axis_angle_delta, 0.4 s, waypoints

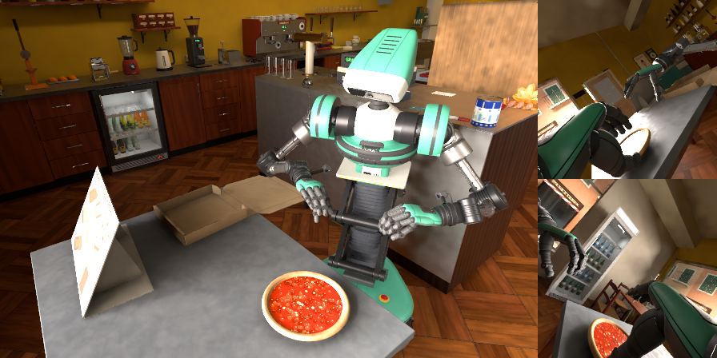R 543 -53 965, 53 45 -72, 55 46 70, 96, tips 15 -12 123, 21 106 124, 4 107 126, -13 107 122, -28 104 102. L 508 139 940, 30 -60 -74, -33 66 -67, 39, tips 15 -20 124, 21 -74 125, 4 -74 125, -13 -75 121, -28 -77 109. Base. Camera 1379 198 1532, -79 -41 -46, -44 90 -3

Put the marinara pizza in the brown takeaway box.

right position: 0.1 0.0 0.0; rotation: 0.36 0.93 0.07 0.1; thumb: 0.0 0.0 0.0; index: 0.0 0.0 0.0; middle: 0.0 0.0 0.0; ring: 0.0 0.0 0.0; little: 0.0 0.0 0.0
left position: 0.0 0.0 0.0; gripper: 4.0; thumb: 0.0 0.0 0.0; index: 0.0 0.0 0.0; middle: 0.0 0.0 0.0; ring: 0.0 0.0 0.0; little: 0.0 0.0 0.0
base: 6.4 3.1 -4.2
